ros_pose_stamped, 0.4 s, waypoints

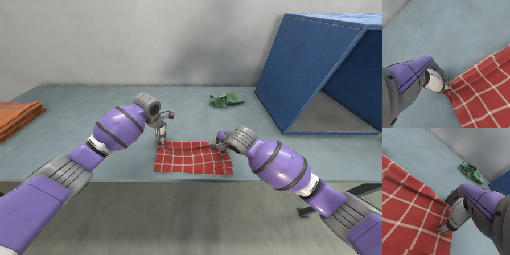R 521 -135 815, 1 0 -100, 100 0 1, 65, tips 15 8 125, 21 88 126, 4 86 126, -13 86 122. L 551 135 831, -41 0 -91, -91 0 41, 0, tips 17 -43 124, 21 -54 127, 4 -46 125, -13 -47 122. Base. Head 0 45. Camera 171 0 1306, 71 0 -71, 0 -100 0
right_pose: {position: {x: 0.5210, y: -0.1353, z: 0.8154}, orientation: {x: 0.707, y: 0.707, z: 0.003, w: 0.004}}
right_gripper: {position: 0.0647}
right_thumb: {thumb_x: 0.0150, thumb_y: 0.0075, thumb_z: 0.1248}
right_index: {index_x: 0.0210, index_y: 0.0880, index_z: 0.1257}
right_middle: {middle_x: 0.0036, middle_y: 0.0864, middle_z: 0.1256}
right_ring: {ring_x: -0.0125, ring_y: 0.0859, ring_z: 0.1217}
left_pose: {position: {x: 0.5508, y: 0.1352, z: 0.8306}, orientation: {x: 0.693, y: -0.690, z: -0.147, w: 0.148}}
left_gripper: {position: 0.0000}
left_thumb: {thumb_x: 0.0166, thumb_y: -0.0434, thumb_z: 0.1244}
left_index: {index_x: 0.0215, index_y: -0.0541, index_z: 0.1267}
left_middle: {middle_x: 0.0040, middle_y: -0.0460, middle_z: 0.1246}
left_ring: {ring_x: -0.0130, ring_y: -0.0470, ring_z: 0.1218}
base: {forward: 0.0000, left: 0.0000, turn_left: 0.000}
head: {pan: -0.001, tilt: 0.784}

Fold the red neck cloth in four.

right_pose: {position: {x: 0.5065, y: -0.1358, z: 0.8125}, orientation: {x: 0.706, y: 0.708, z: 0.001, w: 0.003}}
right_gripper: {position: 0.0960}
right_thumb: {thumb_x: 0.0152, thumb_y: -0.0103, thumb_z: 0.1239}
right_index: {index_x: 0.0211, index_y: 0.1024, index_z: 0.1252}
right_middle: {middle_x: 0.0041, middle_y: 0.1035, middle_z: 0.1256}
right_ring: {ring_x: -0.0126, ring_y: 0.1021, ring_z: 0.1213}
left_pose: {position: {x: 0.5511, y: 0.1353, z: 0.8307}, orientation: {x: 0.693, y: -0.690, z: -0.147, w: 0.149}}
left_thumb: {thumb_x: 0.0214, thumb_y: -0.0852, thumb_z: 0.0978}
left_index: {index_x: 0.0185, index_y: -0.0241, index_z: 0.1110}
left_middle: {middle_x: 0.0056, middle_y: -0.0340, middle_z: 0.1175}
left_ring: {ring_x: -0.0130, ring_y: -0.0473, ring_z: 0.1217}
